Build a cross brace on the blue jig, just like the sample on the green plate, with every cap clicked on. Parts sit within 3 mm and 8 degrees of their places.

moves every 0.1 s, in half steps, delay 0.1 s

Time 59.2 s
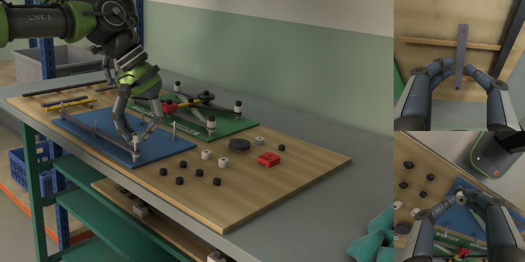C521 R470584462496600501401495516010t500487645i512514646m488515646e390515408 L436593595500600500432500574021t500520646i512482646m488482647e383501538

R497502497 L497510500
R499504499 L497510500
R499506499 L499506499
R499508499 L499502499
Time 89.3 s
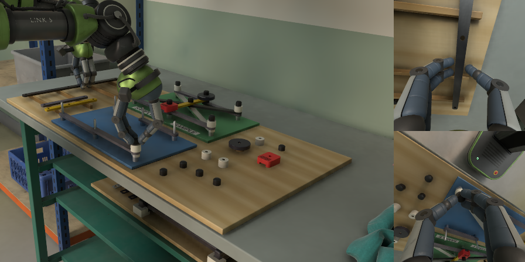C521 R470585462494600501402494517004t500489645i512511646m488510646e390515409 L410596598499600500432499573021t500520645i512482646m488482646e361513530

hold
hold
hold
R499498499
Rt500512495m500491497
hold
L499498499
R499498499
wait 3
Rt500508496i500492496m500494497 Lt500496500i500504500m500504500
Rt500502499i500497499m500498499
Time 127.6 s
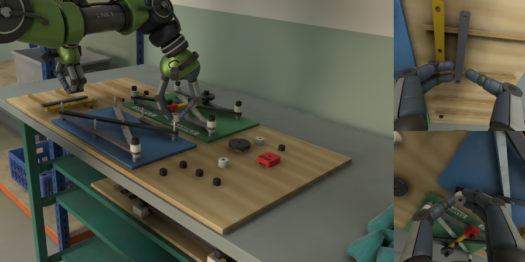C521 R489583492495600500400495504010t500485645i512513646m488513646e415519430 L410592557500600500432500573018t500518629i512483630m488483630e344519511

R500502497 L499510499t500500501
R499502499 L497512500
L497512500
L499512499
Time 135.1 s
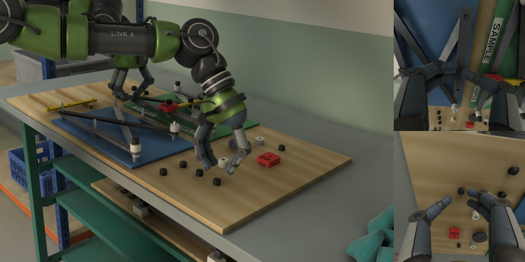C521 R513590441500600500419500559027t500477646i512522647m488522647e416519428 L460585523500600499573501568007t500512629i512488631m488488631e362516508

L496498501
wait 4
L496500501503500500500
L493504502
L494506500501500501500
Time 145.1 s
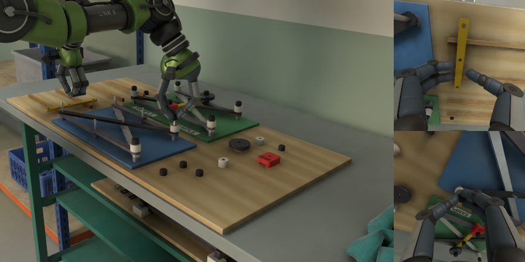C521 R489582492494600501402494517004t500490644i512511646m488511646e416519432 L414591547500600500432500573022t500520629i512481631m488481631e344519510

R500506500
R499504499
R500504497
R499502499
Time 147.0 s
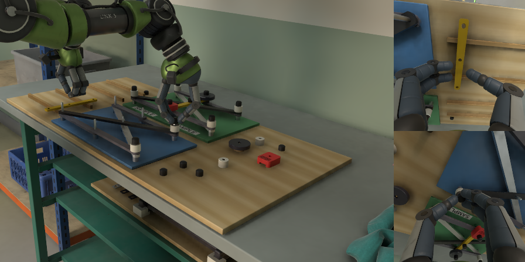C521 R490585492494600501402494517004t500490645i512511646m488511646e417519432 L414591547500600500432500573022t500520629i512481631m488481631e344519510

R499508499 L500512500
R499510499 L500512500
R499512499 L501512499
L500514497
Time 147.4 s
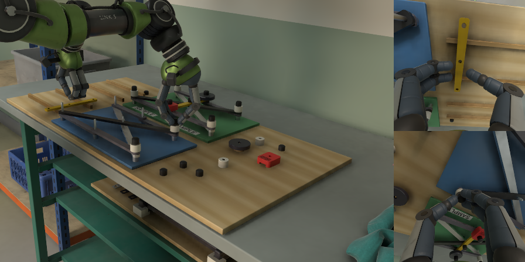C521 R490586492494600501402494517004t500490645i512511645m488510646e417519432 L414593547500600500432500573022t500520629i512481631m488481631e345518510

L500514497
L500514500
R499508499 L500512500
R499506499 L500512500
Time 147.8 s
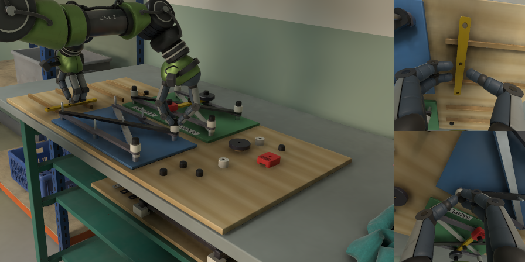C521 R490586492494600501402494517004t500490644i512511645m488510645e417519432 L414595547500600500432500573022t500520629i512481631m488481631e346518510

R499500499 L499512499
R499496499 L499510499
R499494499
R499492499
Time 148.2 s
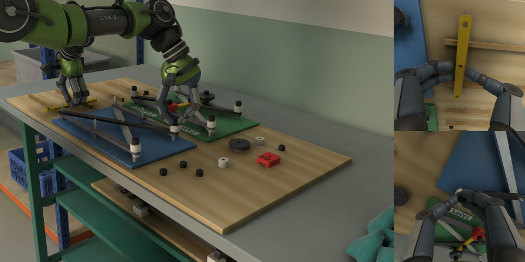C521 R490586492494600501402494517004t500490644i512511645m488511646e417519432 L414598547500600500432500573022t500520629i512481631m488481631e346518510

L499498499
hold
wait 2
Lt500495500i500506500m500505500
hold
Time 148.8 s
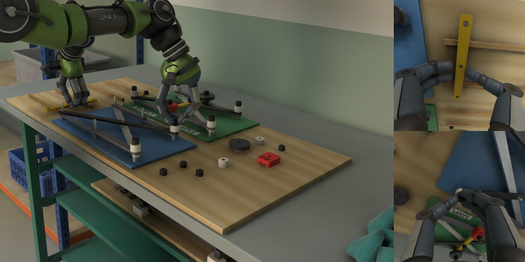C521 R490585492494600501402494517004t500490645i512511646m488511646e416519432 L414598547500600500432500573022t500520629i512481631m488481631e346518510

Lt500495500m500505500
Lt500495500i500506500m500505500
Lt500495500i500506500m500505500
Lt500499500i500501500m500501500
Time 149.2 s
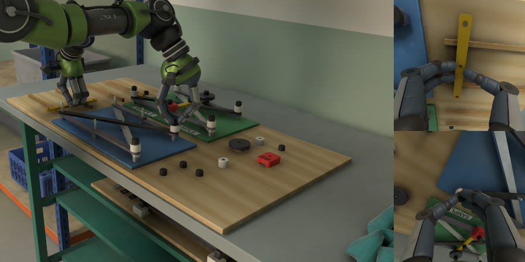C521 R490585492494600501402494517004t500490645i512511646m488511646e416519432 L414598547500600500432500573010t500514630i512487631m488487631e346518510

Lt500497497i500503497m500502498
hold
Lt500496498i500504498m500504498
Lt500496499
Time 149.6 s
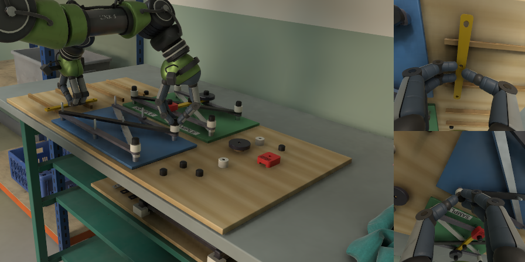C521 R490585492494600501402494517004t500490645i512511646m488511646e416519432 L414598547500600500432500573007t500512628i512488631m488488630e346518510

Lt500495499i500505499
Lt500495498i500505498m500505498
Lt500494497i500506497
hold
R499498499 Lt500493497i500507497m500506497
hold
Lt500492496i500508496m500507497
hold
R499498499 Lt500491495m500508496
hold
Lt500490494i500509495m500509495
hold
Rt500509496i500490496m500491496
Rt500504498i500496498m500496498 Lt500489493i500510494m500510495
Rt500499500i500501500m500501500
Rt500498500i500502500m500502500 Lt500488492i500511494m500511494
Rt500497500i500503500m500503500
Rt500496500i500503500m500504500 Lt500487491i500512493
Rt500490500i500510500m500510500
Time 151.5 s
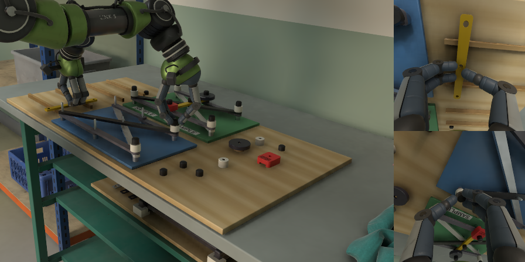C521 R490585492494600501402494517009t500487645i512514646m488513646e417519432 L414598547500600500432500574007t500512629i512488631m488488631e346518510

Rt500482500i500520500m500521500 Lt500486491i500513493m500512493
Ri500515500m500517500
Rt500490500i500509500m500510500 Lt500485490i500513492m500513493
hold
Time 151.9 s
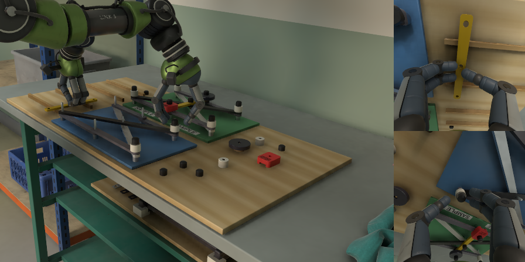C521 R490585492494600501402494517035t500474645i512527646m488526646e417519432 L414598547500600500432500574007t500512629i512488631m488488631e346518510

Rm500500501
hold
R501488499 L499492499
R506472497500502500500 L499476499499498499500
R527462487501510499500 L501454496494490494500
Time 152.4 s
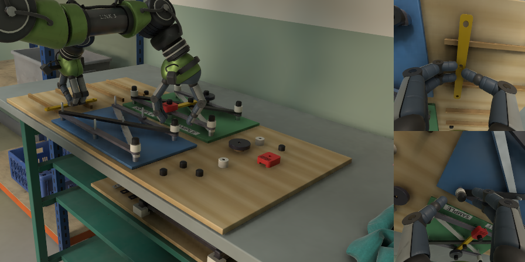C521 R490584492494600501402494517047t500468645i512532646m488532647e417519432 L414597547500600500432500573007t500512629i512488631m488488631e346518510

R553462474500522497500 L506440491487482487500
R587472456500534497500 L510442487480470478500
R611480446499542496500 L514452483474462469500
R628490440499546496500 L515466479474454466500
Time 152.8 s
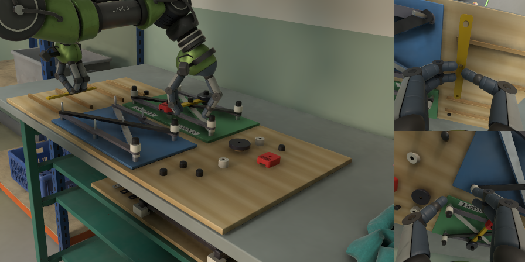C521 R501578487495600502405495531047t500468645i512532646m488532647e420518434 L416587545510599492424513563007t500512629i512488631m488488631e343519510

R634494437497548494500 L517474474478448468500
R635502436497550494500 L521482470485442472500
R632510436496550496500 L524488467491438477500
R614528443496542496500 L525494466496436485500
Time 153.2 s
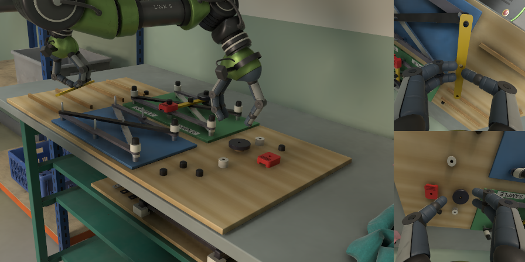C521 R526578476498600502419497558047t500468645i512532646m488532647e435515441 L420583540533594488412535532007t500512629i512488631m488488631e338519508

R591544455497534497500 L526498464497434492500
R556552471499522496500 L528498463499432496500
R528548485 L528498463499430499500
R507534496 L526498464499432499500
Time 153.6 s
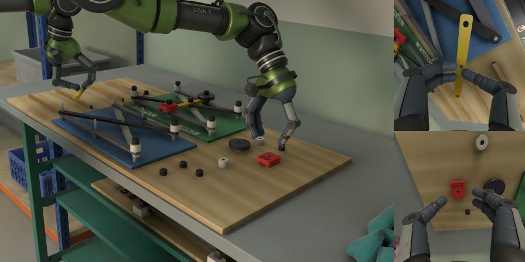C521 R542586468500600501432499573047t500468645i512532646m488532647e453507446 L426582534540591503409540494007t500512629i512488631m488488631e336519508

L526500464500432500500
L526500464500432500500
L529498464500432500500
L531498466494432503500
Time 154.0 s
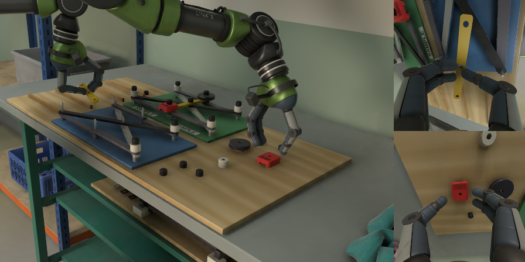C521 R542589468500600501432500574047t500468645i512532646m488532647e455506447 L431583528535591520420541456007t500512629i512488631m488488631e340519508

R497498500 L531498466490432507500
L529498467486434512500
L529498470483434512500
L529498470482436510500
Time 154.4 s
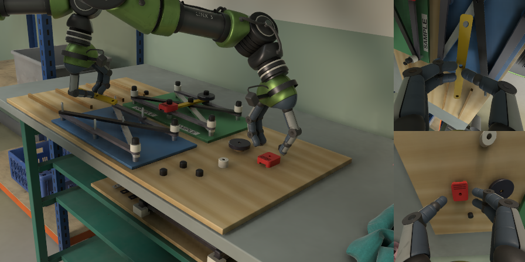C521 R542590468501600501432500574047t500468645i512532646m488532647e455506447 L437583522520594527444534424007t500512629i512488631m488488631e348518509

L528498471479436510500
L526496470476436507500
L525496471475436506500
L527498473476436502500
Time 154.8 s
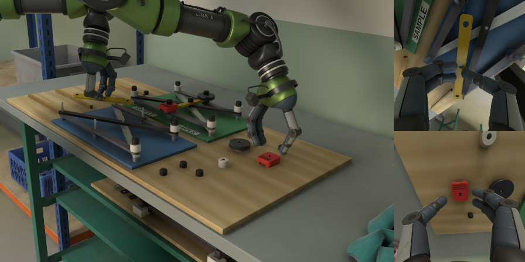C521 R542590468500600501432500574047t500468645i512532646m488532647e455506446 L442582516504598519478520404007t500512629i512488631m488488631e357517510

L527498473477436500500
L526498470482434499500
L526498470484434496500
L526498467489434494500
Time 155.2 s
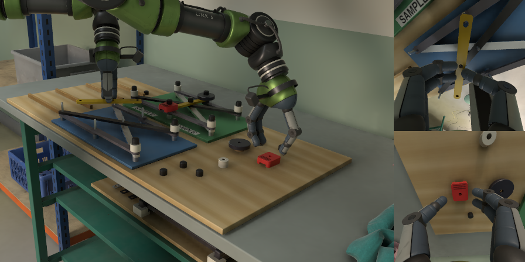C521 R542590468500600501432500574047t500468645i512532646m488532647e455506446 L447582511498600507519507402007t500512629i512488631m488488631e360516511

L525498469491434494500
L524500470494438494500
L521502473496446496500
L515506481497460497500
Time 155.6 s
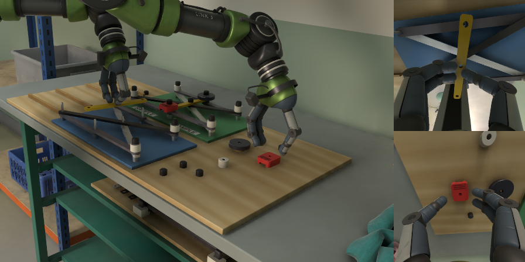C521 R542590468500600501432500574047t500468645i512532646m488532647e455506446 L453583505499600501556502417007t500512629i512488631m488488631e358516510

L508512489499476499500
L503512494499488499500
hold
L497500500
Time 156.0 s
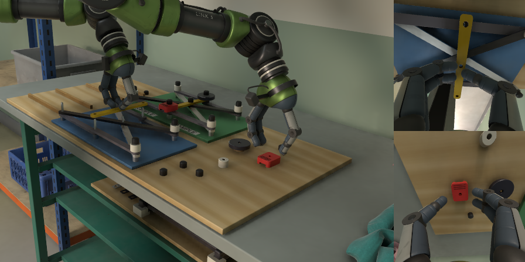C521 R542590468500600501432500574047t500468645i512532646m488532647e455506446 L455585503499600500568500427007t500512629i512488631m488488631e357517509

hold
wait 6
R496496501
hold
hold
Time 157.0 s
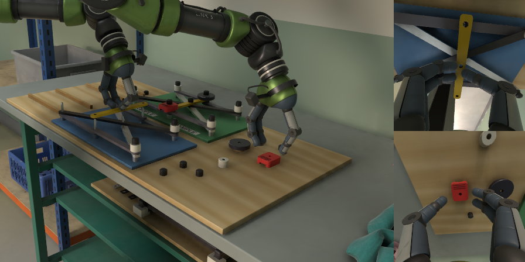C521 R542589468501600501432500574047t500468645i512532646m488532647e455506446 L455585503500600500568500427007t500512629i512488631m488488631e357517509

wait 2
L496502501
L496504504499500501500
L494506503
L496506501500498500500
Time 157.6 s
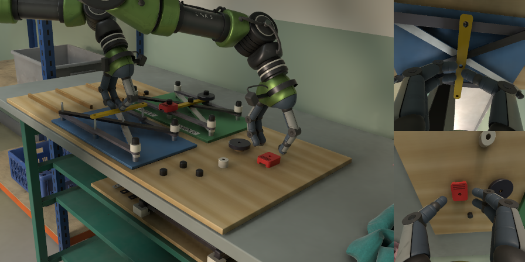C521 R542589468500600501432500574047t500468645i512532646m488532647e455506446 L454585503499600499568500427007t500512629i512488631m488488631e357517509

L496506501500496500500
L497504500
L499502501500502500500
L497502500500506500500
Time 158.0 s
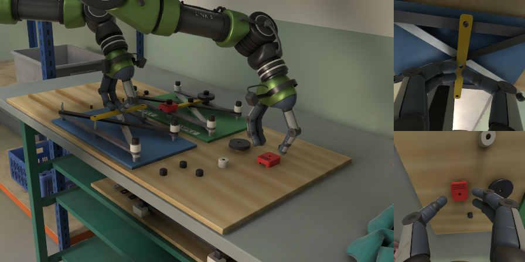C521 R542589468500600501432500574047t500468645i512532646m488532647e455506446 L454587503499600499569500428007t500512629i512488631m488488631e357517509

L497502500500502500500
L496502499499496499500
L497502500499496499500
L497500500500500500500
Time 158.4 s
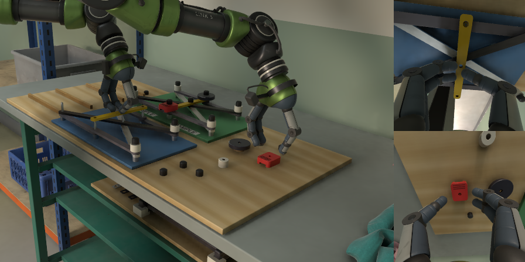C521 R542589468500600501432500574047t500468645i512532646m488532647e455506446 L454587503499600499569500428007t500512629i512488631m488488631e357517509

L497500500
hold
hold
hold
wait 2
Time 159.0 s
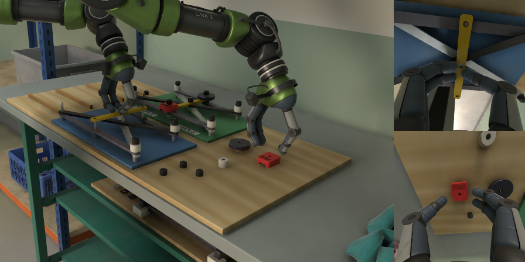C521 R542589468500600501432500574047t500468645i512532646m488532647e455506446 L454587503499600499569500427007t500512629i512488631m488488631e358517509

hold
L496498501
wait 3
R497500500 L497500500
R497504500 L497506500500502500500m500513491
R497508500 L497510500
R496510499499500501500 L497510500
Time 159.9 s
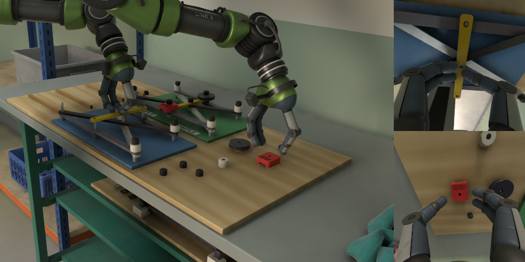C521 R542590468500600501432500574047t500468645i512532646m488532647e455506447 L454588503499600499568500427007t500512629i512488631m488488631e358517509

R496510499 L497510500
R496510499 L497510500
R497508500 L497512500
R497508500500502500500 L497510500
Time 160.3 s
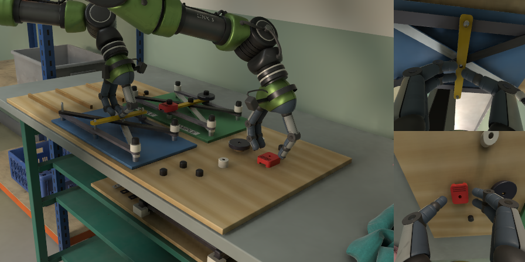C521 R542592468500600500432500574047t500468645i512532646m488532647e456505447 L454590503499600499568500427007t500512629i512489631m488489631e358516509

R497508500 L497508500
R497510500 L497506500
R497510500 L497504500
R497510500
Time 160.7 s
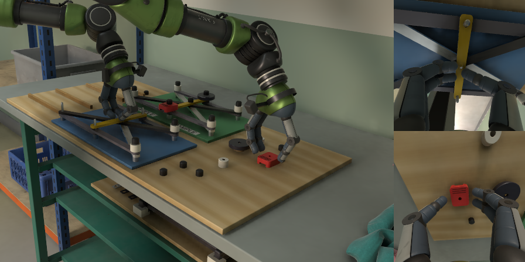C521 R542594468499600500433500574047t500468645i512532646m488532647e458504448 L454592503499600499568500427007t500512629i512489631m488489631e359516509

R497508500
R497508500
R497504500
hold
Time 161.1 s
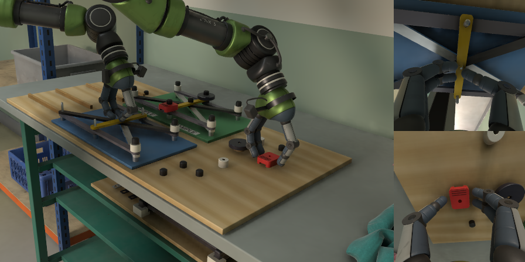C521 R542597468499600500433500574047t500468645i512532646m488532647e459503448 L454592503499600499568500427007t500512629i512489631m488489631e359516509

hold
Rt500501501i500499501m500498500 Lt500486491i500511494m500512494
Rt500504501i500496501m500495500 Lt500494496i500505497m500505497
Rt500505500i500495500m500495500 Lt500501500i500499500m500499500
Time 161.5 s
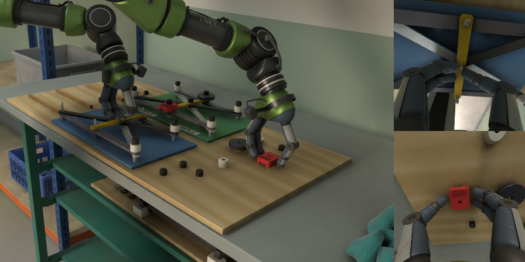C521 R542597468499600500433500574046t500468646i512531647m488531647e459503449 L454592503499600499568500427007t500512629i512489631m488489631e359516509

Rt500506500i500494500m500494500 Lt500502500i500498500m500498500
Rt500506500i500494500m500494500 Lt500503500i500496500m500496500
Rt500505500i500495500m500495500 Lt500507500i500493500m500493500
Rt500501500i500494500m500499500 Li500494500m500494500
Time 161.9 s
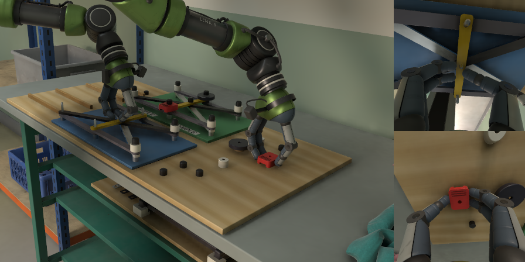C521 R542597468499600500433500574033t500474646i512525647m488525647e459503449 L454592503499600499568500427011t500515629i512486631m488486631e359516509

Rt500505498i500496499m500496499
Rt500511496i500493497m500492497
Rt500517494i500489496m500487496
R497498500i500488496
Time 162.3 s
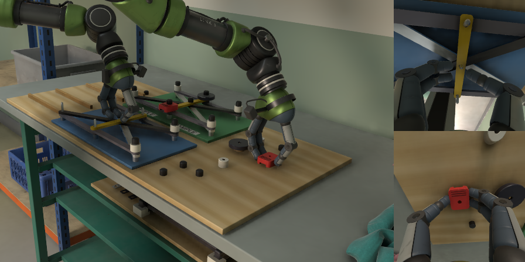C521 R542597468499600500433500574031t500476645i512524647m488524647e459503449 L454592503499600499568500427021t500520629i512481631m488481631e359516509

hold
hold
R496486501 L496490501
R494470500 L497478503
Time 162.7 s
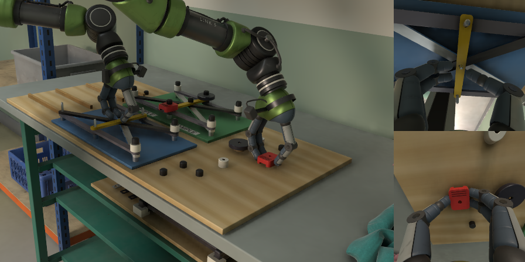C521 R542597468499600500433500574031t500476645i512524646m488524647e459503449 L454592503499600499568500427022t500520629i512481631m488481631e359516509

R482448502500496500500 L490458510500496500500
R463430503500492500500 L482442521500494500500
R428426508500484500500 L462438544500486500500
R393430510500478500500 L446444570501478499500
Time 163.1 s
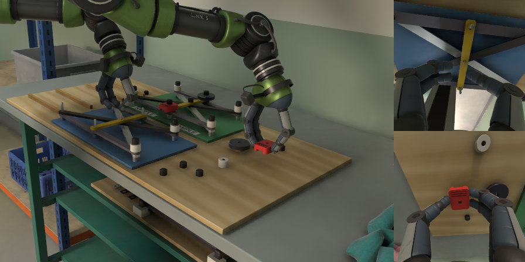C521 R540590468500600500431500573031t500476645i512524646m488524647e452507446 L453586505499600499569500428022t500520629i512481631m488481631e356517509

R364448513500472500500 L431462591501472499500
R352462515500470500500 L424478604501468499500
R347478516500468500500 L421490607500468500500
R346488518499466501500 L422496606501468501500
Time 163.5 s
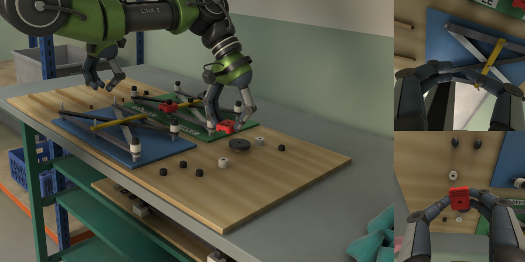C521 R515579471500600500419500559031t500476645i512524646m488524647e430517437 L440578522500600499581499442022t500520629i512481631m488481631e344519510

R345496516499466501500 L429498596503470500500
R346500515500466503500 L439500583503474500500
R346500515501468501500 L453500563503480500500
R349500515501468501500 L467500546503486500500
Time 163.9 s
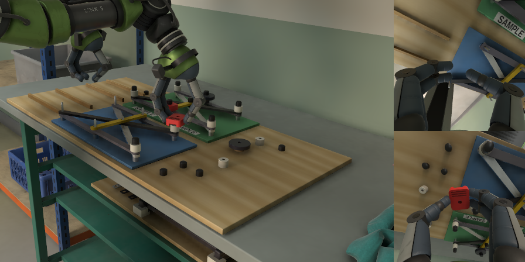C521 R487578474501600499409501541031t500476645i512524646m488524647e409519425 L428578539501600499590499457022t500520629i512481631m488481631e336519507

R360502515501470501500 L481500526
R377502512500474503500 L490500513
R405502508500480503500 L497500503
R431502505500484503500
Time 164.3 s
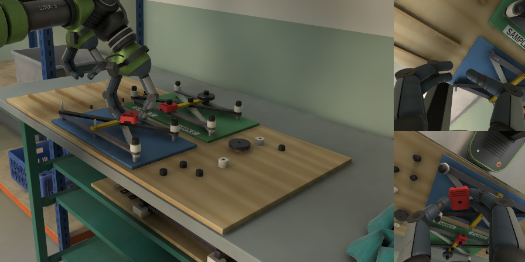C521 R463577477501600499403501524031t500476645i512524646m488524647e400517409 L424578544501600500592499462022t500520629i512481631m488481631e334519506

R459500505501490501500
R479500502
hold
hold
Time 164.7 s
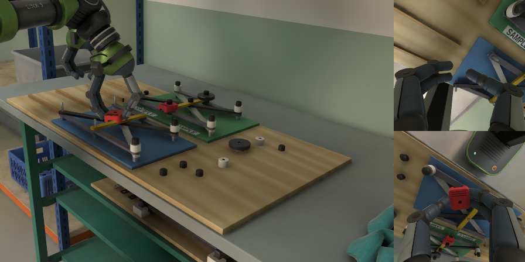C521 R456578477500600499402500519031t500476645i512524646m488524647e400515404 L425578544501600500592499461022t500520629i512481631m488481631e334519506

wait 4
R499500499
L500500497
hold
R499500499
hold
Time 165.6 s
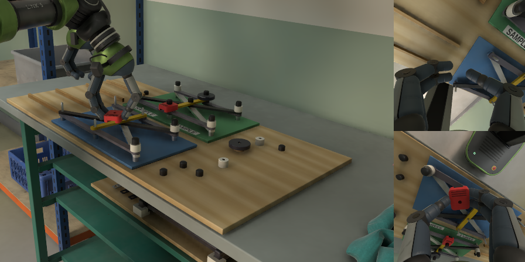C521 R456578477500600500402500519031t500476645i512524646m488524647e400515404 L425578544501600500592499461022t500520629i512481631m488481631e334519506

hold
B500502500
B501512500
L497498500 B503526500
B503536500
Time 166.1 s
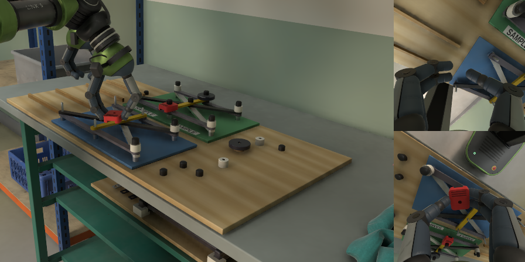C521 R455578478500600500402500519031t500476645i512524646m488524647e399515405 L424578545500600501592500461022t500520629i512481631m488481631e333519508

Rt500514496m500487496 B503536500
B503527500
hold
L508498486501500501500
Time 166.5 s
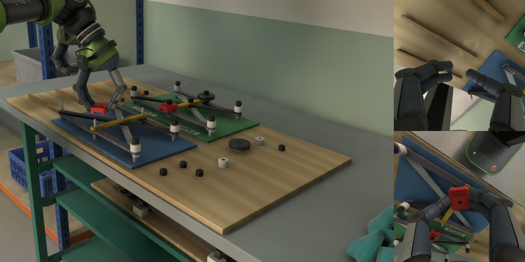C521 R446578490500600499402501519031t500476645i512524646m488524647e391515417 L415578557501600500592499462022t500520629i512481631m488481631e324519519

L512496481
hold
hold
hold
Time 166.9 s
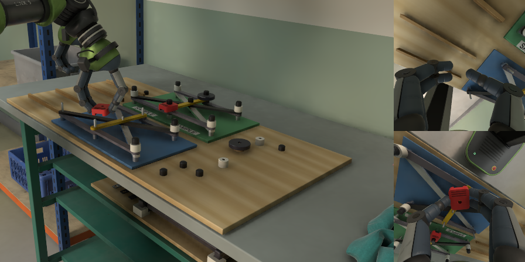C521 R447578489500600500402500519031t500476645i512524646m488524646e390515416 L416578556500600501592500461022t500520629i512481631m488481631e325519519

hold
hold
hold
hold
